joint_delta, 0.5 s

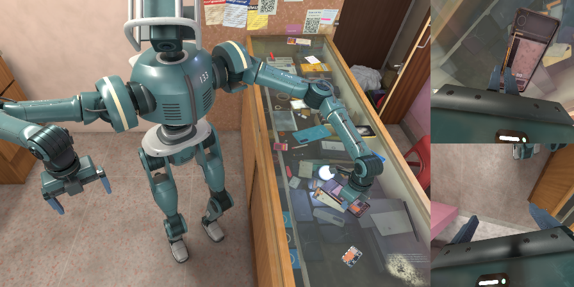R joints 31 106 -10 126 -66 99 -148, 285 -387 261, 0 0 -100, 0 100 0, 110. L joints 78 42 -88 58 85 -80 25, 576 357 21, -1 1 -100, -14 99 1, 10. Torso joints 460. Base. Camera 813 -290 882, -61 34 -72, 50 86 -2

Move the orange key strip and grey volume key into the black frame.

R496499505499499501501500 L492494501492498507499500 B500500500
